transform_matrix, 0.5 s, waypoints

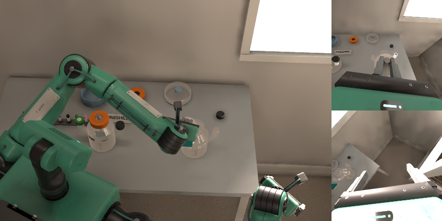R 382 -598 391, 67 -14 -73, -31 -94 -11, 110. L 514 -205 351, 81 14 -57, 17 -99 0, 18. Base. Camera -417 -600 1641, 56 29 -77, 47 -88 1
right matrix: 0.676 -0.312 0.667 0.382 -0.301 -0.944 -0.136 -0.598 0.672 -0.110 -0.732 0.391; gripper: 0.110
left matrix: 0.566 0.166 0.807 0.514 0.094 -0.986 0.136 -0.205 0.819 -0.001 -0.574 0.351; gripper: 0.018
base: 0.000 0.000 0.000

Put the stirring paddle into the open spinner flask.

right matrix: 0.676 -0.312 0.668 0.382 -0.301 -0.944 -0.136 -0.597 0.673 -0.109 -0.732 0.391
left matrix: 0.567 0.175 0.805 0.584 0.099 -0.984 0.145 -0.194 0.818 -0.002 -0.576 0.365; gripper: 0.000
